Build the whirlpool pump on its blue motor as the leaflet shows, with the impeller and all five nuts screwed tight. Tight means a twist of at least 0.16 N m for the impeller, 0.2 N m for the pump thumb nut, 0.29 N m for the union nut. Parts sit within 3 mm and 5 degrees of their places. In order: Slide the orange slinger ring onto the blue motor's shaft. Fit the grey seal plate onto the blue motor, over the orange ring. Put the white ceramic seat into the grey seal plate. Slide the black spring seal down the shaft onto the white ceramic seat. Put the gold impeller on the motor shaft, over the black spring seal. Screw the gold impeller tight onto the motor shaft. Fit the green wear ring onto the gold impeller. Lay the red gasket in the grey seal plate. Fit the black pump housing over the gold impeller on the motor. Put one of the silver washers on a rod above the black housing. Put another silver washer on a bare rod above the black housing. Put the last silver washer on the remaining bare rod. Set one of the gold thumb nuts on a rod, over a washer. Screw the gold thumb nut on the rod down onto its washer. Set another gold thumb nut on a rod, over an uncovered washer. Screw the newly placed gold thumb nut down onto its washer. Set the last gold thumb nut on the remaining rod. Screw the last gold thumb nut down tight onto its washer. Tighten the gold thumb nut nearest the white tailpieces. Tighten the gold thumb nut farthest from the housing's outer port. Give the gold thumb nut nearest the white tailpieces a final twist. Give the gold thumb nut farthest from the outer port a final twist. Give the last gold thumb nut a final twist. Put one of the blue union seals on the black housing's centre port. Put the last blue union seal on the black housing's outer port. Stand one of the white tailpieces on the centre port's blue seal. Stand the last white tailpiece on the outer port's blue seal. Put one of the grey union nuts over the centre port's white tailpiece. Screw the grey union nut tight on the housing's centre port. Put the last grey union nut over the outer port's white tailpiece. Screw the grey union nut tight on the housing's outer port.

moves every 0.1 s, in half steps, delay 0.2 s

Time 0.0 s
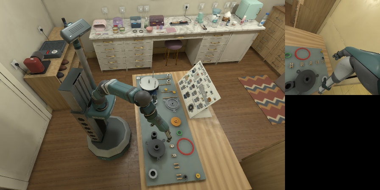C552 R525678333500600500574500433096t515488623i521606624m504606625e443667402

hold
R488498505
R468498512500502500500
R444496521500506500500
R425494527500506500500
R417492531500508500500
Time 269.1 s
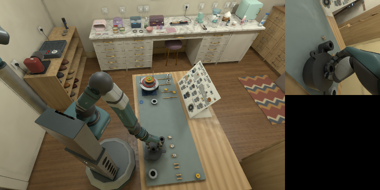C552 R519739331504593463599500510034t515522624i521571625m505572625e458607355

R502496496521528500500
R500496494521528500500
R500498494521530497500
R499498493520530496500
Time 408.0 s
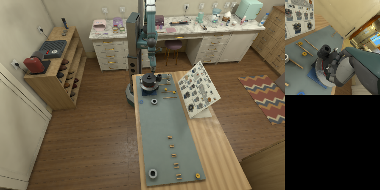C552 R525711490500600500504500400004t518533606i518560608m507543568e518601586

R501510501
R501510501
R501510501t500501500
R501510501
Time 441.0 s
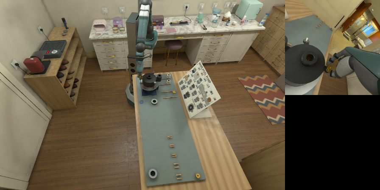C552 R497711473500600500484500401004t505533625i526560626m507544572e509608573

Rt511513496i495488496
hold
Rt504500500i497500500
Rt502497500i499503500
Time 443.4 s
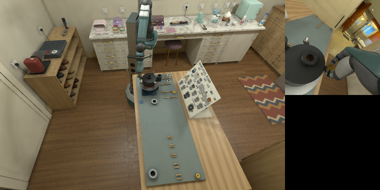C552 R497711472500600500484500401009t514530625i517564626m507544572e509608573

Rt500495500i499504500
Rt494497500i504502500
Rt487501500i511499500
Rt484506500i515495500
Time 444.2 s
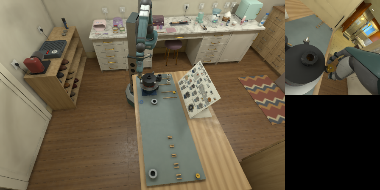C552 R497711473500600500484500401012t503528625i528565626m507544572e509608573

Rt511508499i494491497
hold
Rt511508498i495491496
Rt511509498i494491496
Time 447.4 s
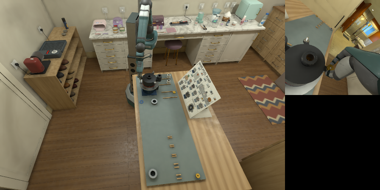C552 R497711472500600500484500401010t516529625i515564626m507544572e509608573

Rt493497500i506502500
Rt486502500i512498500
Rt484507500i515494500
R500500500t489508499i511492499
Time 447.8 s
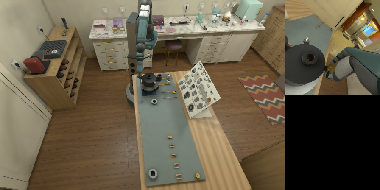C552 R497711473500600500484500401016t516525625i515568626m507544572e509608573

Rt498510499i503491498
Rt506512499i495488498
Rt510513499i493487497
Rt511508500i494491498
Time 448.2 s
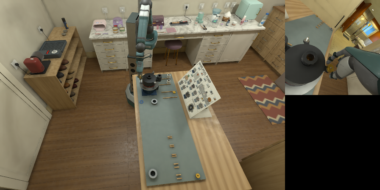C552 R497711473500600500484500401007t500531624i531562626m507544572e509608573

Rt511507499
Rt512507498i494492496
Rt512509497i494491496
Rt512510497i493491496
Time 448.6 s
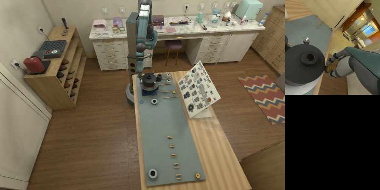C552 R497711473500600500484500401002t503534625i528559626m507544572e509608573

Rt512511496i494490496
Rt511512496i494489496
Rt510513496i496487496
hold
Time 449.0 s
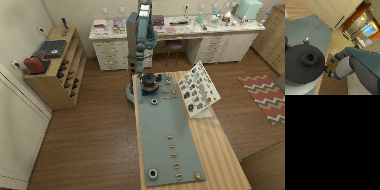C552 R497711473500600500484500401008t510530625i521563626m507544572e509608573

Rt503499500i498501500
Rt501496500i499504500
Rt501495499
Rt496496499i504502499
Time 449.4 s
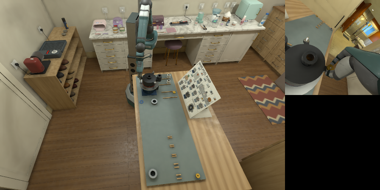C552 R497711473500600500484500401010t516529625i515565626m507544572e509608573

Rt489500500i510499500
Rt484505500i515496500
Rt485508500i513493500
Rt494509500i506492499
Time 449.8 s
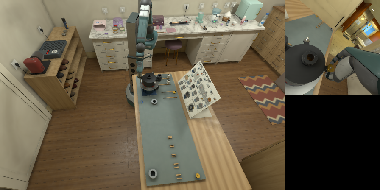C552 R497711473500600500484500401016t512525624i519568626m507544572e509608573

Rt504511499i498489498
Rt510513499i493487497
Rt512508499
hold
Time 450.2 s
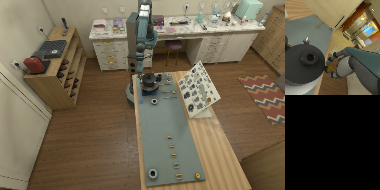C552 R497711473500600500484500401002t501534624i530559625m507544572e509608573

Ri494491497
Rt511508498i494491496
Rt512509497i493491496
Rt512510496i493490495
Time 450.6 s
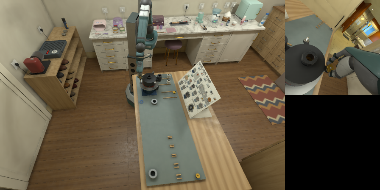C552 R497711473500600500484500401003t504533625i527559626m507544572e509608573

Rt512511496i494489496
Rt511513496i495488496
hold
Rt504500500i497500500
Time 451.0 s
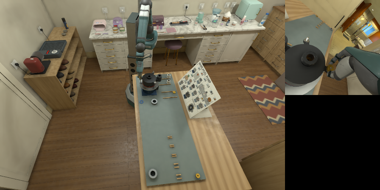C552 R497711472500600500484500401009t511530624i519563626m507544572e509608573

Rt502497500i499503500
Rt501495500i499504500
Rt498496499i501503499
Rt492499499i508501499
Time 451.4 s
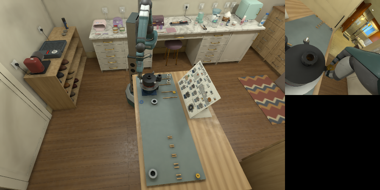C552 R497711473500600500484500401012t516528625i515566626m507544572e509608573

Rt486503500i514497500
R500500500t485507500i515493500
Rt490508500i509492500
Rt499510500i500490499
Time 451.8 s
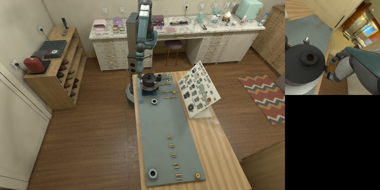C552 R497711473500600500484500401015t509526624i522568626m507544572e509608573

Rt507512499i494488497
Rt510513498i493487496
Rt511508499i495491497
Rt511507499i495491497
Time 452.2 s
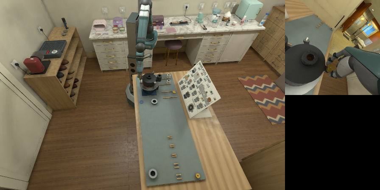C552 R497711473500600500484500401001t501535624i529558626m507544572e509608573

Rt512507498i494492496
Rt512508497i493491496
Rt512509497i493491496
Rt512511497i494490496
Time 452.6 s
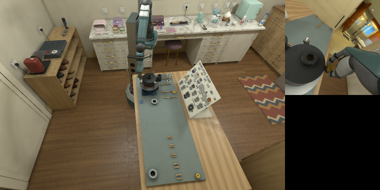C552 R497711473500600500484500401004t504533624i527560626m507544572e509608573

Rt511512496i494488496
Rt510513496
hold
Rt503498500i499501500
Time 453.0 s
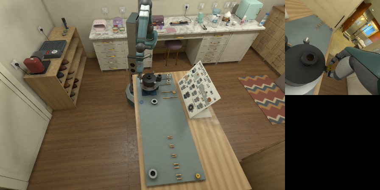C552 R497711473500600500484500401009t512530625i519564626m507544572e509608573

Rt501495500i499504500
Rt500495500i500504500
Rt494497500i505502500
Rt487501500i511499500
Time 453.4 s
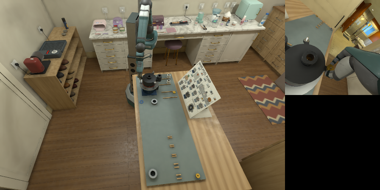C552 R497711473500600500484500401013t517528625i515566626m507544572e509608573

Rt484506500i515495500
Rt488508499i512492499
Rt496509499i504491499
Rt505512499i497489498
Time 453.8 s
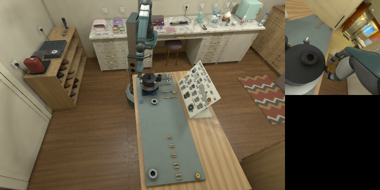C552 R497711473500600500484500401014t505526625i525567626m507544572e509608573

Rt509513499i493487497
Rt511508499i494491497
hold
Rt511507498i494491496
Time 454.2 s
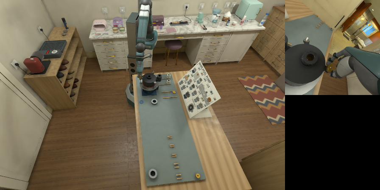C552 R497711473500600500484500401001t502535624i529558626m507544572e509608573

Rt511508498i494491496
Rt512509497i494491496
Rt512510497i494490496
Rt512512496i494489496
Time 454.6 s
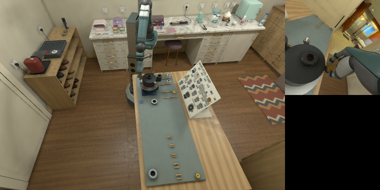C552 R497711473500600500484500401005t505532624i525561626m507544572e509608573

Rt511513496i495488496
hold
Rt504499500i498500500
Rt502496500i499503500
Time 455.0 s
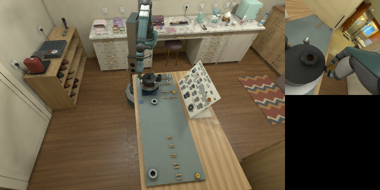C552 R497711472500600500484500401009t514530624i517564626m507544572e509608573

Rt501495500i499504500
Rt497496499i502503499
Rt490499500i509500500
Rt485504500i514496500
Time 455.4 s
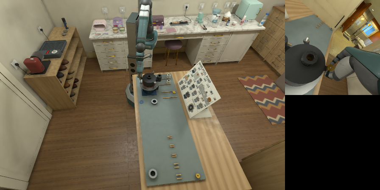C552 R497711473500600500484500401013t517527625i515567626m507544572e509608573

Rt485508500i514493500
Rt492509499i507492499
Rt501511499i499490498
Rt508513499i493487497
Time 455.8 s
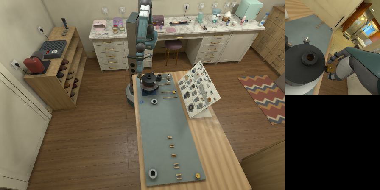C552 R497711473500600500484500401012t503528625i529565626m507544572e509608573

Rt510512499i493488497
Rt511507499i495491497
Ri495491497
Rt512508498i494491496
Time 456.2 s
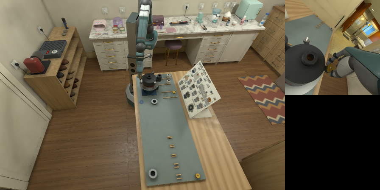C552 R497711473500600500484500401001t502535624i528558625m507544572e509608573

R500502500t512509497i494491496
Rt512510497i493491496
Rt512511496
Rt512512496i495488496
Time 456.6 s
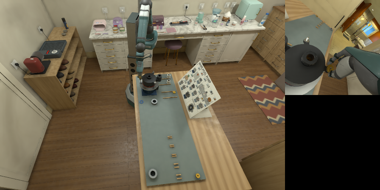C552 R497711473500600500484500401005t505532624i525560626m507544572e509608573

Ri497487496
Rt508514496
Rt503498500i498502500
Rt502495500i499505500
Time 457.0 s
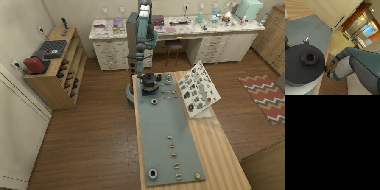C552 R497711472500600500484500401010t515529624i517564626m507544572e509608573

Rt499495500i500504500
Rt493497500i506502500
Rt486502500i512498500
Rt484507500i515494500
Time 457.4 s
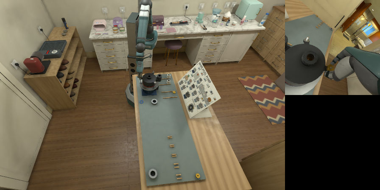C552 R497711473500600500484500401014t517527624i515567626m507544572e509608573

Rt489508499i511492499
Rt498510499i503491498
Rt506512499i495488497
Rt510513499i493487497
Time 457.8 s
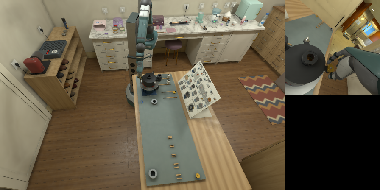C552 R497711473500600500484500401009t501530624i530563626m507544572e509608573

Rt511508500i494491498
Rt511507499
Rt511508498i494492496
Rt512509497i494491496
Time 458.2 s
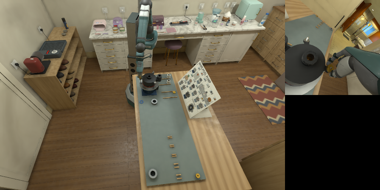C552 R497711473500600500484500401001t502535624i528558626m507544572e509608573

Rt512510497i494491496
Rt512511496i494490496
Rt511512496i494489496
Rt510513496i495488496
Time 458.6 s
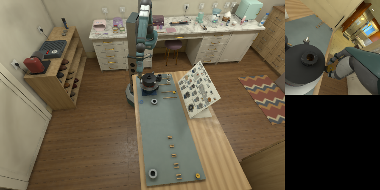C552 R497711472500600500484500401007t507531625i524562626m507544572e509608573

Rt509514496
Rt503499500i498501500
Rt502496500i499504500
Rt500495500i499504500
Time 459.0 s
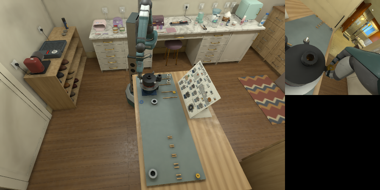C552 R497711472500600500484500401010t516529625i515564626m507544572e509608573

Rt496497500i504503500
Rt489500500i510500500
Rt484505500i514495500
Rt485507499i513493499
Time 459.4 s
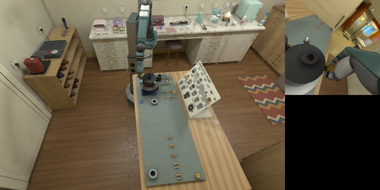C552 R497711473500600500484500401016t516525625i515568626m507544572e509608573

Rt494509499i506492499
Rt503511499i498489498
Rt510513499i494487497
Rt512509500i494490498
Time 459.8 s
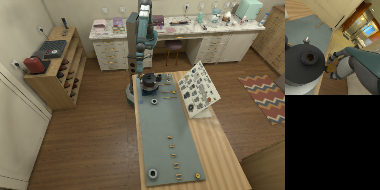C552 R497711473500600500484500401009t500530624i530563626m507544572e509608573

hold
Rt511508499i494492497
Rt511509498i494491496
Rt512509497i494491496
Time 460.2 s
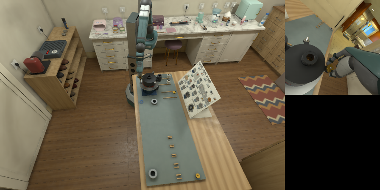C552 R497711473500600500484500401002t503534625i528558626m507544572e509608573

Rt512510496i493490496
Rt512511496
Rt511512496i495488496
Rt509514496
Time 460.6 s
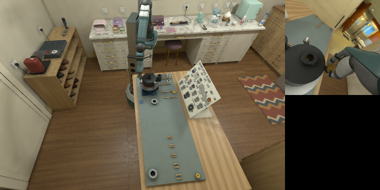C552 R497711472500600500484500401007t508531625i522562626m507544572e509608573

Rt505500500i497501500
Rt503497500i498503500
Rt502495499i499504499
Rt498496499i501503499
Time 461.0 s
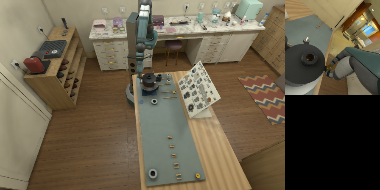C552 R497711472500600500484500401010t516529625i516565626m507544572e509608573

Rt491499500i507501500
Rt485503500i513497500
Rt485507500i515493500
Rt490508500i509492500
